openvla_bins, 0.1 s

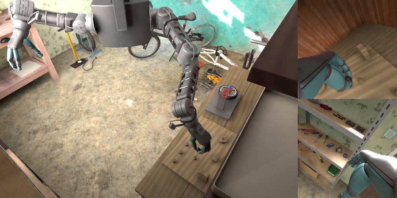R -533 -171 896, 18 75 63, -49 62 -61, 96, tips 15 -12 123, 21 106 124, 4 106 125, -13 107 122. L 224 227 909, 5 71 70, -79 -40 47, 11, tips 16 -35 125, 23 -60 125, 7 -62 126, -10 -42 59. Base. Camera 882, -6 -71 -70

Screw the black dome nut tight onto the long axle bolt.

128 128 128 128 128 128 255 128 128 128 128 128 128 128 128 128 128 128 128 136 114 132 128 128 127 0 128 128 128 128 128 128 128 128 128 128 128 127 128 128 128
